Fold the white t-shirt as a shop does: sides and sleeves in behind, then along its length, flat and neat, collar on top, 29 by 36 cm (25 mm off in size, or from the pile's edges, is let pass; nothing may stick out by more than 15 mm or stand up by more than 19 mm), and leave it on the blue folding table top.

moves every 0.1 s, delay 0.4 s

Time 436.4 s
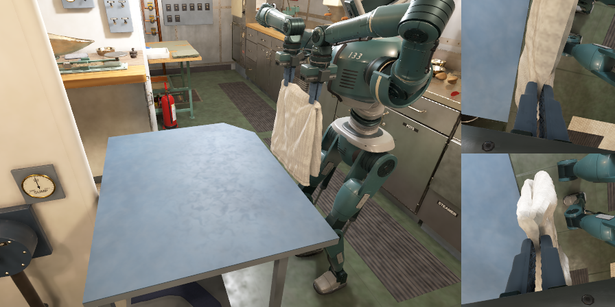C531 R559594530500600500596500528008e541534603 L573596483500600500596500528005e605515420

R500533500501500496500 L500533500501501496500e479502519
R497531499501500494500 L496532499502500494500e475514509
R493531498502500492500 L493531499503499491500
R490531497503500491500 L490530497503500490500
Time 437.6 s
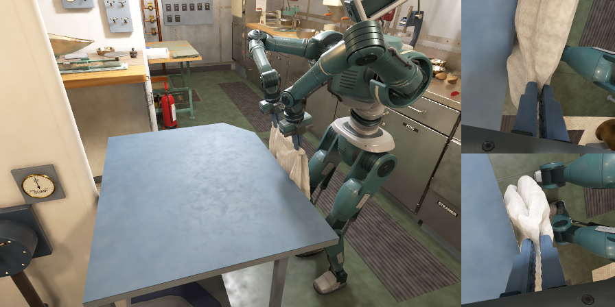C531 R549637528527596507592472527008e531561595 L563639480527596508592472526005e578535428

R472514492502500494500 L472513492502500493500e491535499
R471513491502500494500 L471512491502499493500e491533504
R471511492502500494500 L471511492501499494500e489530511
R469510492500500498500 L470510492500500499500e491524511
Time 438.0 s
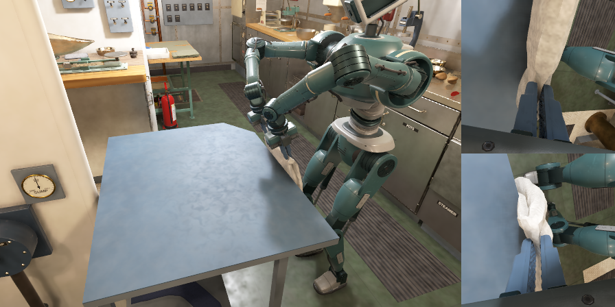C531 R539644525538592511588461525008e530568588 L553646477537592511589461525005e573549428

R468510492499500503500 L468509491499500503500e495520508
R467509491498500507500 L467509491498500506500e496516508
R466508491498500509500 L466508491498500509500
R466507491498500509500 L466507491498500509500
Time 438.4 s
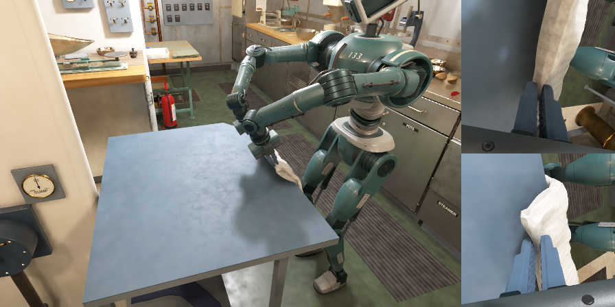C531 R526650521545589513585454525008e529574578 L540651473544589513585454525005e569562431

R468507491498500509500 L468506491497500509500
R469506491497500510500 L469506491497499509500
R471504492497500510500 L471505492497499510500
R472504493498500510500 L472504492497500511500
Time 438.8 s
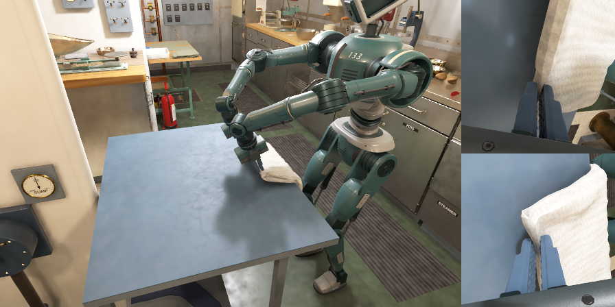C531 R511653517535593510590464526008e530576571 L525655469534593510590464526005e567568436

R473504493498500510500 L472503492497500510500
R473504493497500510500 L473504492497500510500
R475503493497500510500 L475503494497500510500
R478502494497500509500 L478502494498500510500
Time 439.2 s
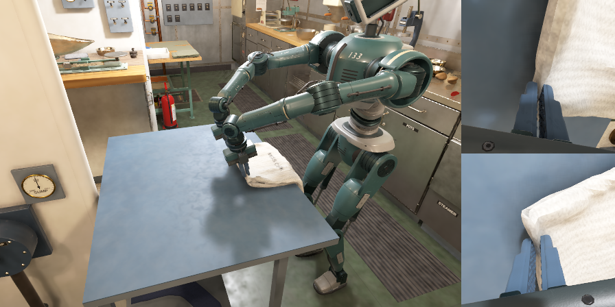C531 R498655513521598506594478527008e531577565 L512657465521598506594479527005e565570440

R482501495498500508500 L482501495498500508500
R487501496499500506500 L487501496498500506500
R491500497499500504500 L491501498499500504500
R495500499 L495500499
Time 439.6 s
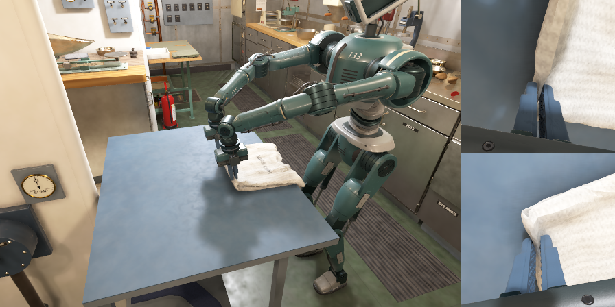C531 R487657510507600502596493528008e532578562 L501658462506600502596493528005e564572443

L498500500500500501500
R500500500500500501500
hold
hold
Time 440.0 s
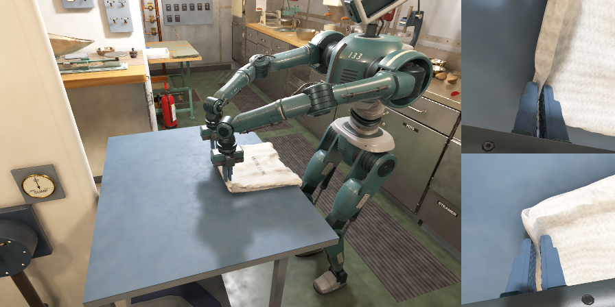C531 R483657508501600500596499528008e532578560 L497658461500600500596500528005e564573444

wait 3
B501500500
B508500500
B521500500
B536500500
B548500500
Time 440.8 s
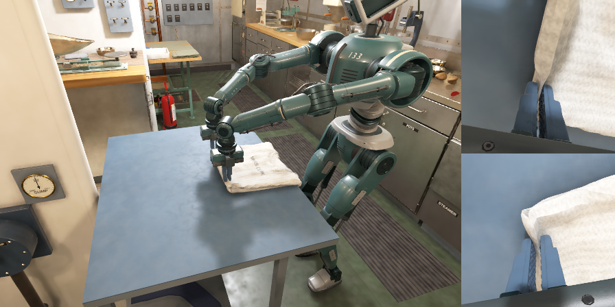C531 R483657508500600500596500528008e532578561 L497658461500600500596500528005e564573444

B554500500
B554500499
B548500499
B538500500
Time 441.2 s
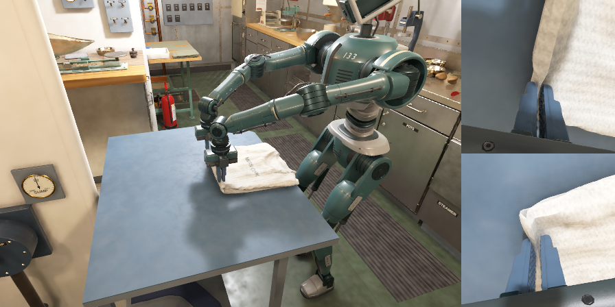C531 R472657505500600500596500528008e518578557 L486658458500600500596500528005e550573440

B525500500
L501498500 B510500500
hold
hold
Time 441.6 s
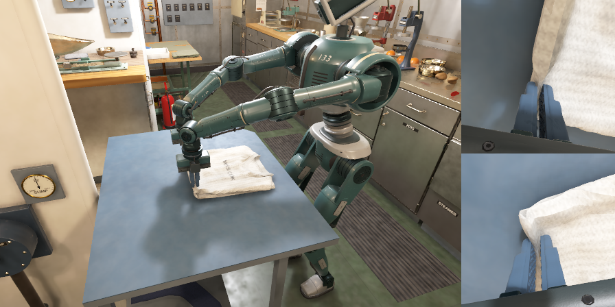C531 R450657499500600500596500528008e497578551 L464659452500600500596500527005e529573435

hold
hold
hold
hold
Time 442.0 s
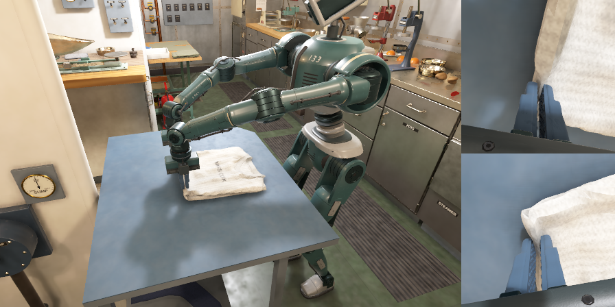C531 R446657498500600500596500528008e495578550 L460658450500600500596500527005e527573434

R496504499 L496504499
R492509498 L493509498
R492511497 L492511498
R492509498500500500510 L492510498500500501513
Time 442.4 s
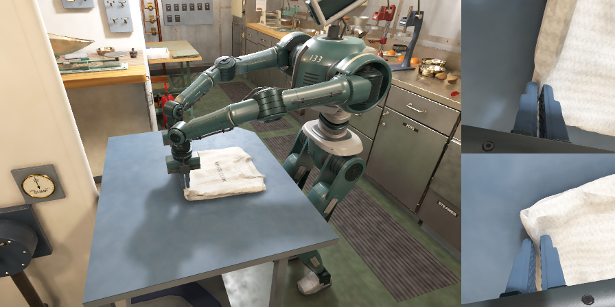C531 R446657498500600500596500528008e495578550 L460658450500600500596500527005e527573434

R493506498499500502500 L494507498499500502500
R495503498499500503524 L494504498499500503524
R494501498499500504500 L493501499499499504500
R493499498499500504518 L493499499499500504518
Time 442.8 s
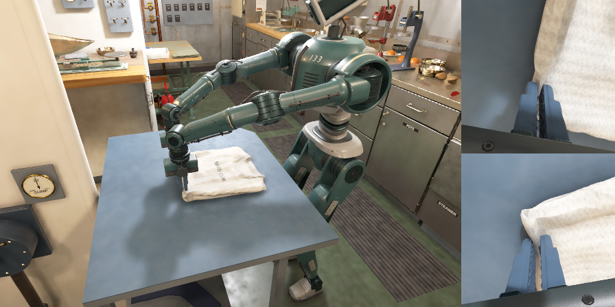C531 R443660497500600500596500528008e498583543 L457662450500600500596500527005e526579440

R493498498499500504500 L494498498499500505500
R494498498499500505512 L494497498499500505511
R495497499499500505500 L495496498499500504500
R496494500499500504506 L497494499498500504506
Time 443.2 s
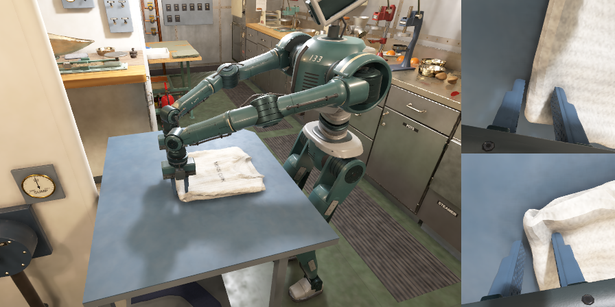C531 R440662497496600499596505528036e498583543 L454663449496600499596505528037e526580440

R499488500498500504500 L498488500498500504500
R502482500499500504504 L501482501499500504504e503482483
R506479497499500503500 L504478505499500504500e503480482
R510479494499500502500 L505478510
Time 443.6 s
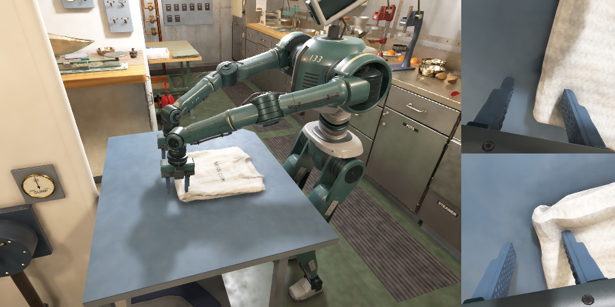C531 R438660496489599497595512527057e496581546 L452662448489599497595512527057e526576437

R511482494499500502500 L506482512500500502500
R511487494500500502500 L506487512500500502500
R507494495500500501500 L504494507500500501500
hold
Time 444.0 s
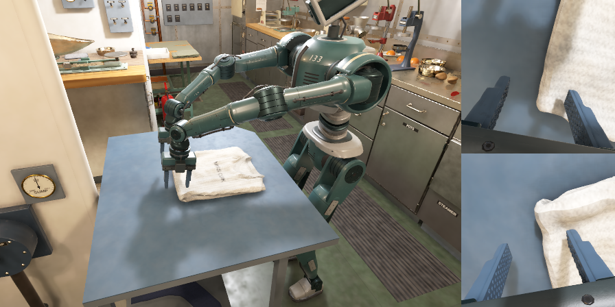C531 R440652495483598495595517527062e493573554 L453654450483598495595518527062e527568431

hold
hold
R503494500500500499540 L503494500500500500540
R505487500500500499540 L506487499500500499540
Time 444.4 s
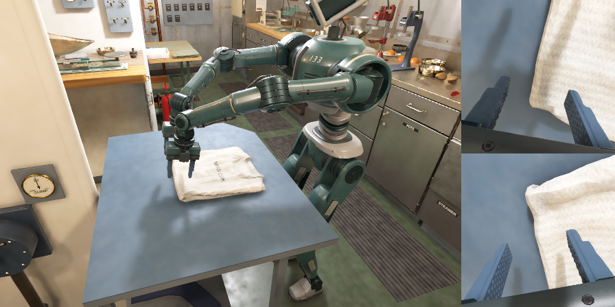C531 R443648493481598495594520527062e493570555 L455649453481598495594520527062e528563430

R508479500501500498540 L510479497500500498536
R513474499501500497500 L514474497501500497500
R517469500501500496500 L519469495501500496500
R520468501501500496500 L522468493501500496500
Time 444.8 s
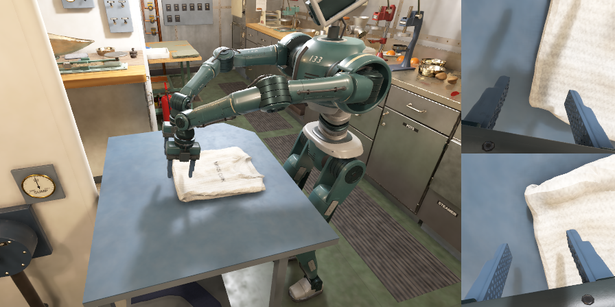C531 R444646493482598495594519527068e493568556 L455647453481598495594520527072e529561428

R523469500501499496500 L524469492501500496500
R525473500502500496500 L526472492501500495500
R526475501502500496500e502481506 L528475491501500496500
R528476501501500496500e503480509 L529477490501500497500
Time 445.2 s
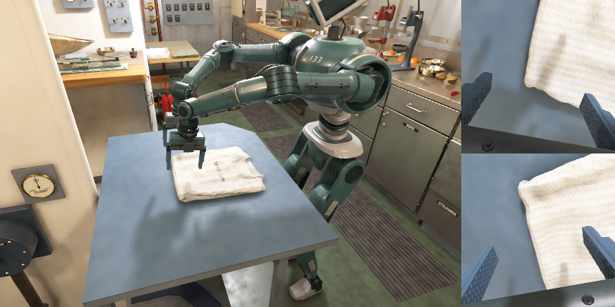C531 R450634493486599496595514527104e493560560 L462635451486599496595515527104e533551421

R530478502501500497500 L531478489501500497500
R532480502501500497500 L532480489501500496500
R535481501501500496500 L534481488500500496500
R536483502501500496500 L536483487500500497500
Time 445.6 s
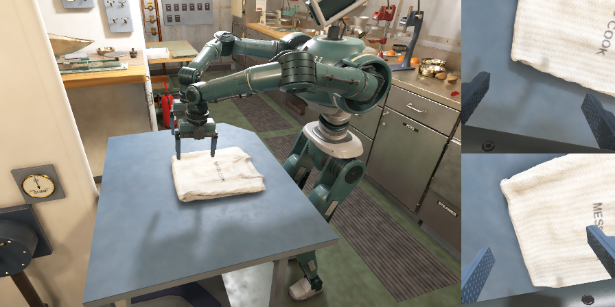C531 R461621493492600498596509528104e494552564 L474623448491600497596509528104e542542412

R534486502 L534487487501500497500
R531489503501500498500 L530490489
R524493502 L523493492500500498500
R516496501500500498500 L516496494500500498500
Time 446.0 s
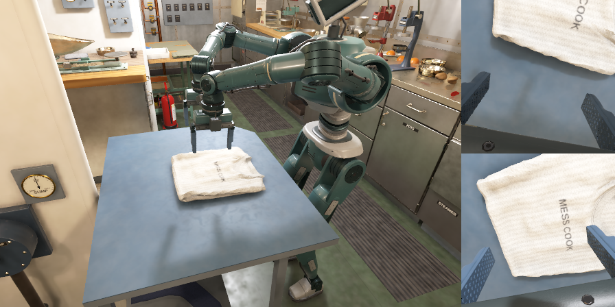C531 R476613494496600499596504528104e495546568 L489614443496600498596504528104e554536403

R508498500 L508498496
hold
hold
hold
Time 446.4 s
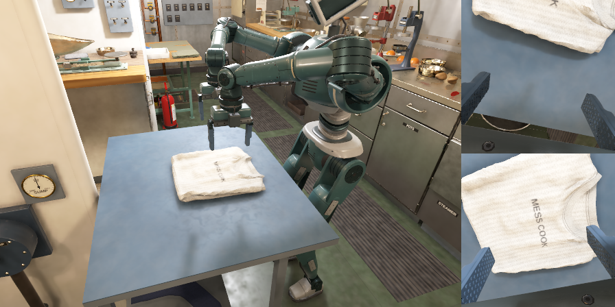C531 R489608495499600500596501528104e496543570 L501610439499600499596501528104e562534398

R499504506500500500476 L501504501500500500477
R498508513 L502508500
R497512521 L504513500e499501500
R497515526 L505518501
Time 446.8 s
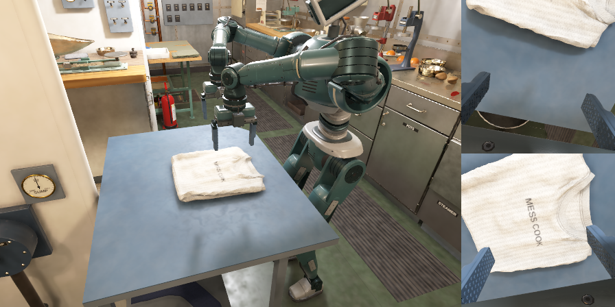C531 R490608495500600500596500528104e496543570 L503610438500600500596500528104e563534397

R497520531e503505527 L506523501500501500500
R496524533e503509526 L507526501
R497525531e503512526 L508527502e497517494
R498527529500500499500 L507527502e496521494
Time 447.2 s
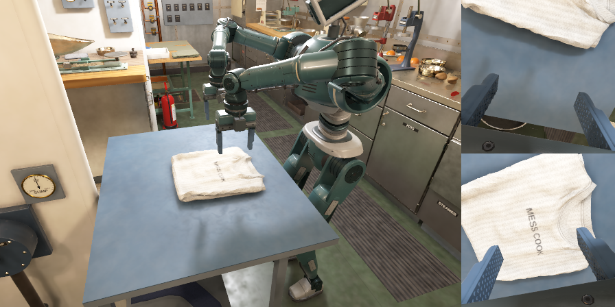C531 R489613504500600500596500528080e496545578 L504615438500600500596500528081e562535397

R499528526 L507529502
R500529523 L507530503e495518497
R501530520 L507530504e495522496
R502531517 L507530504e495522497
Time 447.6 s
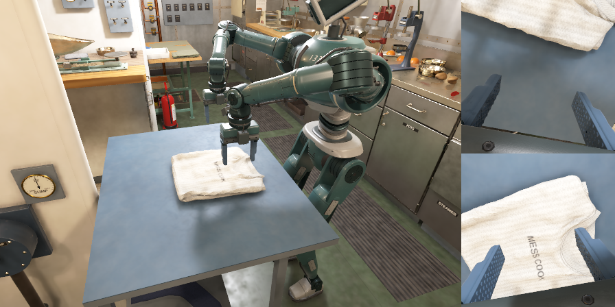C531 R487624518500600500596500528080e497550590 L508627439500600500596500527081e561542395

R503532514 L507531504e496524497
R504533512 L507532505e495523499
R505535510 L507533506e494524501
R506536509 L507533506e495529501
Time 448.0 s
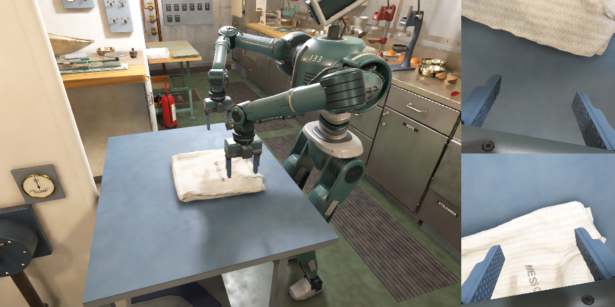C531 R487638527500600500596500528080e498556596 L511641441500600500596500527081e558551394

R504533506 L505531505e495526501
R502528502 L503527504
R501522499 L500521504e497520503
R501516497 L500516503e500519501
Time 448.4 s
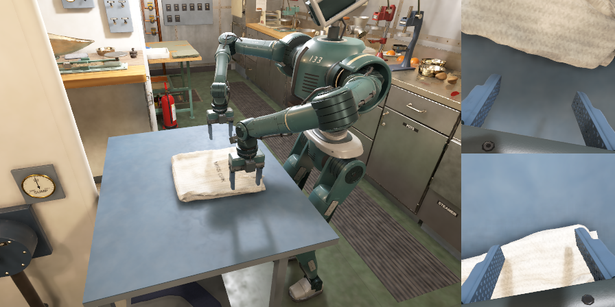C531 R489654532500600500596500528080e498564598 L514656444500600500596500527081e556563394

R500507497 L499507501500499500500
hold
hold
hold
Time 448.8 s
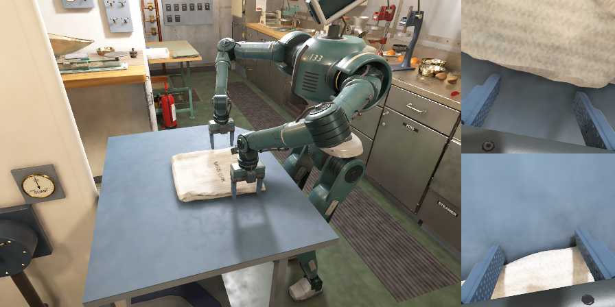C531 R490664532500600500596500528080e497569595 L515665445500600500596500527081e555571394

hold
R501500499 L500500501
R501500497 L500500502
R501500496 L500500503
R501499496 L499500503
R501499496 L499500503
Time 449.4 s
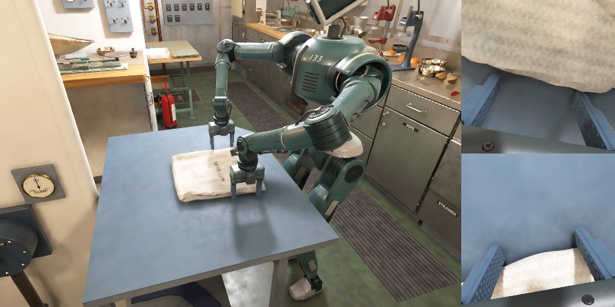C531 R490664531500600500596500528080e497569594 L515666445500600500596500528081e555572395

R501500495 L499500503
R501500495 L499500503
R501500495 L499500503
R501500495 L500500503
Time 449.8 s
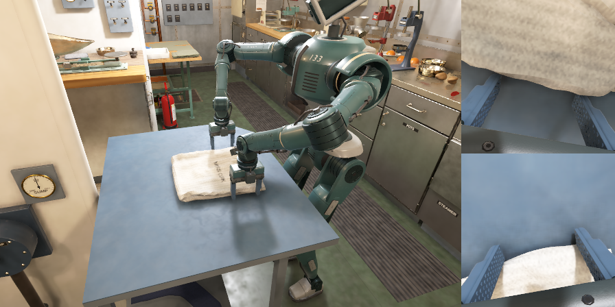C531 R491664530500600500596500528080e496569593 L514666447500600500596500528081e554572395

R501500496 L500500503
R501500496 L499500503
R501500495 L499500503
R501500495 L499500503
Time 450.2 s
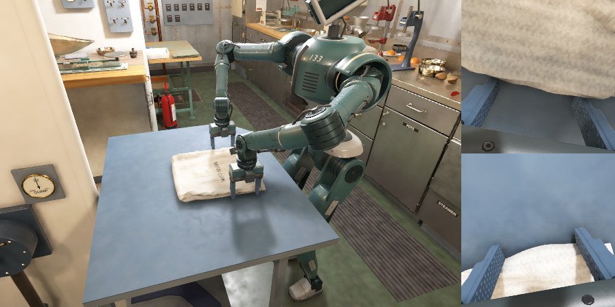C531 R491664527500600500596500528080e496570591 L514666448500600500596500528081e553572396

R501500496 L499500503
R501500497
R501500497 L500500501
L500500501
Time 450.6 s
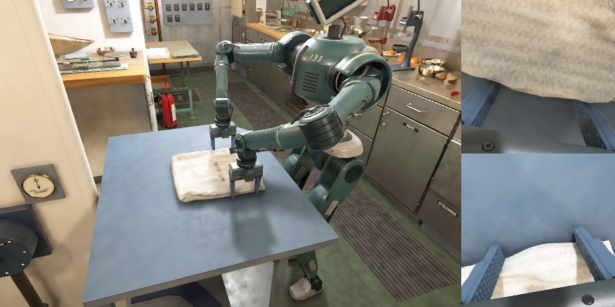C531 R492664525500600500596500528080e495570589 L514666449500600500596500528081e552573397

L500500501
R500500499
hold
hold
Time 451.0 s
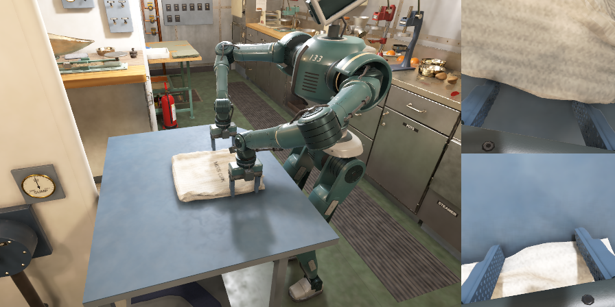C531 R492664524500600500596500528080e495570588 L513666450500600500596500528081e551573397

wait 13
R500500501 L500500499
R500500503
R499500504 L501500497
R498500505 L501500496
R498500506501500501500 L501500495
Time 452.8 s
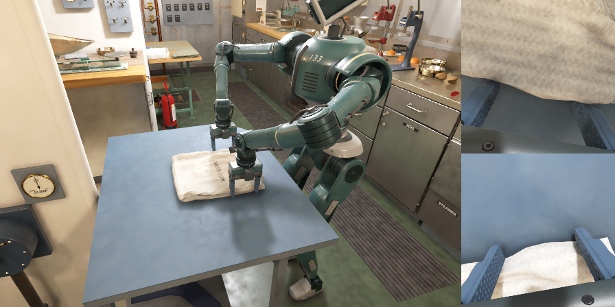C531 R492664524500600500596500528080e495570588 L513666450500600500596500528081e551573397

R498500508 L501500495
R498500508500500500500 L501500495501500500497
R498500507 L501500495
R499500506 L501500495
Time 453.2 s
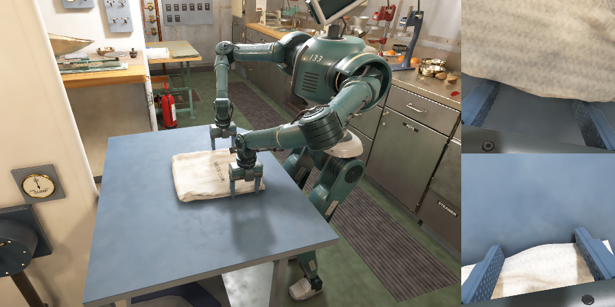C531 R491664526500600500596500528080e495570590 L514666449500600500596500528081e553572396

R499500506 L501501496
R499500505 L501500497
R499500503 L501500498
L500500499500500500503
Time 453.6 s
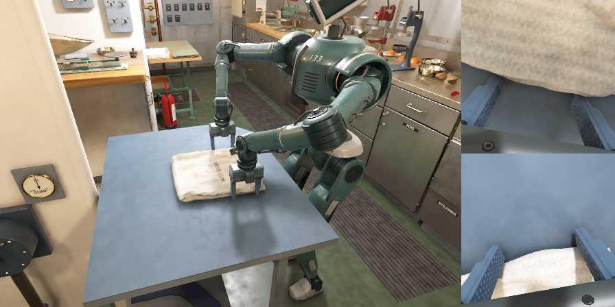C531 R491664529500600500596500528080e496570593 L514666447500600501596500528078e555572395

hold
L500500500
hold
hold
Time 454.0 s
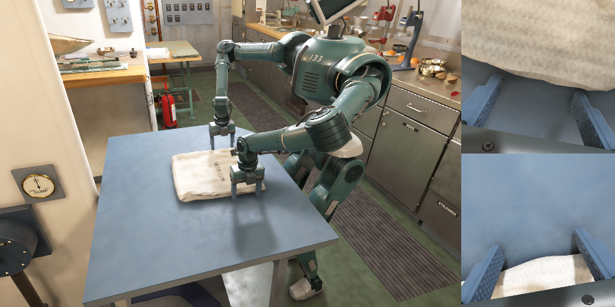C531 R490664531500600500596500528080e497570594 L515666445500600501596500528078e555572394

hold
R498500500500500500516 L501500500500500500516
R496500499
R495500498 L501500501
R494501498 L501500501
R492501498 L502500502
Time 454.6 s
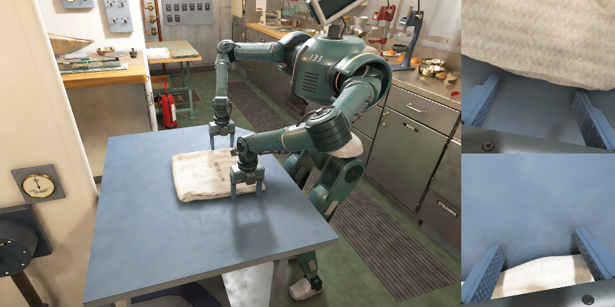C531 R490664531500600500596500528081e497570594 L515666445500600501596500528081e555572394

R492500497 L502500502499500500500
R493500497 L502500501
R493500497 L502500501
R494500497 L501500502
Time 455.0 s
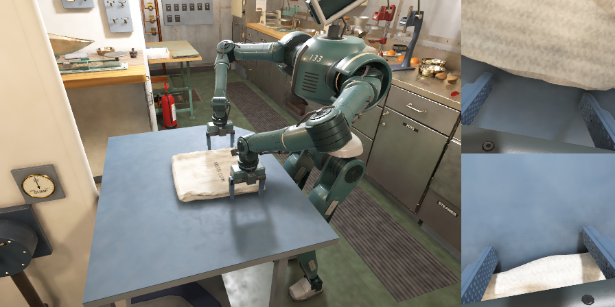C531 R487664530500600500596500528096e496570593 L515666446500600501596500528097e555572394

R495500497 L501500502
R496500498 L501500502
R496500498 L502500502
R498500497e498499494 L501500503
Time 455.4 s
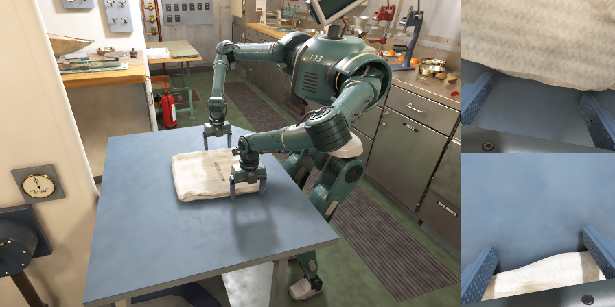C531 R484664529500600500596500528096e496570591 L516666446500600500596500528097e555572394

R499500496e498498495 L500500503e496498503
R500500494e498498494 L499500505500499500500
R502500493e498500493 L498500506
R503500492 L498500506
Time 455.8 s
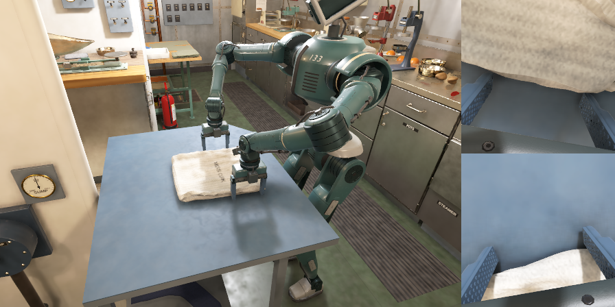C531 R482664527500600500596500528096e495570590 L517666447500600500596500528097e555573395

R503500492 L498500506
R502500493 L498500506
R501500494 L498500506
R501500494 L499500505
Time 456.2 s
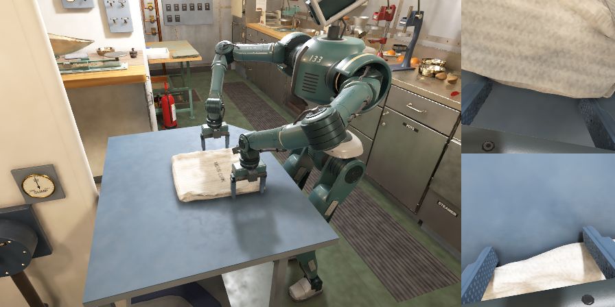C531 R483664525500600500596500528096e495570587 L516666449500600500596500528097e552572396

R502500494 L499500505
R502500496 L499500504
R501500498 L499500502
hold
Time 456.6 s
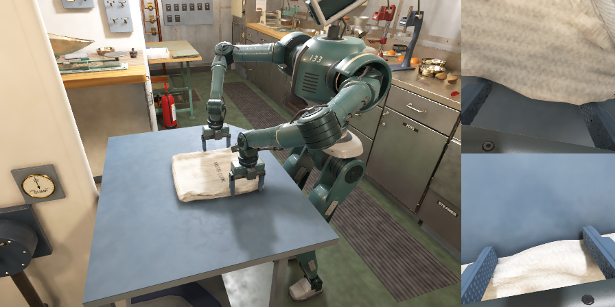C531 R484664522500600500596500528096e494570585 L515666452500600500596500528097e551573398

R500500499
hold
hold
R500500501 L500500499
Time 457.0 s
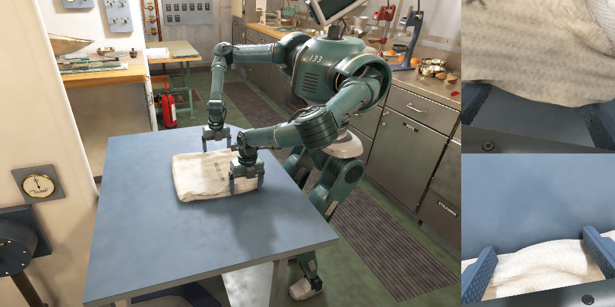C531 R484664520500600500596500528096e494571584 L515666454500600500596500528097e550573398

R499500503 L501500498
R499500505 L501500496
R499500506 L501500495
R498500507 L502500494500501500500
R497500508 L502500493
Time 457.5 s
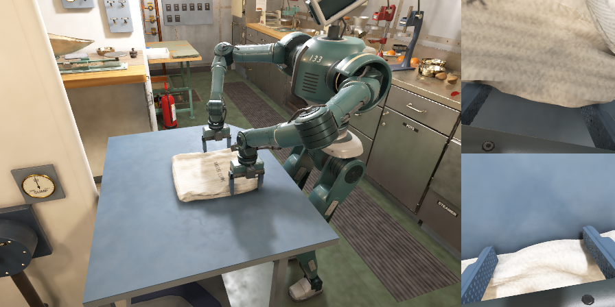C531 R484664521500600500596500528096e494570584 L515666453500600500596500528097e550573398

R498500508 L502500493
R498500507 L502500493
R498500507 L502500494
R498500506 L501500495
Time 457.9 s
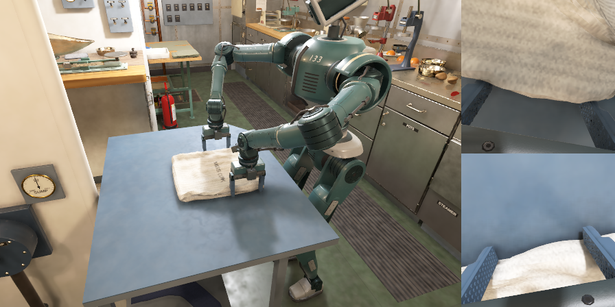C531 R483664524500600500596500528096e494570587 L516666450500600500596500528097e552573397

R499500504 L501500496
R499500503 L501500497
hold
hold
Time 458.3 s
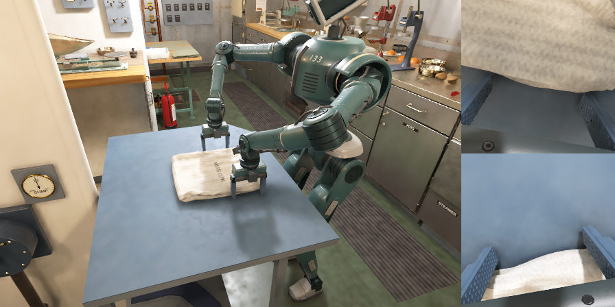C531 R483664527500600500596500528096e495570589 L517666448500600500596500527097e554572395

L500500500
hold
R500499500500501500460 L500499500500500500460
R499493500500501499460 L498493499500500500460
R497486499500500499460 L495486499500500500460
R494478497500500500460 L492477498500500500460e501485498
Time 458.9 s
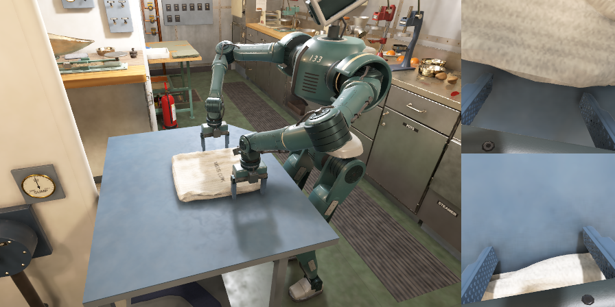C531 R482664527500600500596500528096e495570590 L517666447500600500596500528097e555572394

R492472496499500500460 L488472497500500500460
R488475495500500500460 L483475496500500500460
R485482493500500500500 L479482497500500500465
R481490489e496495487 L472489497
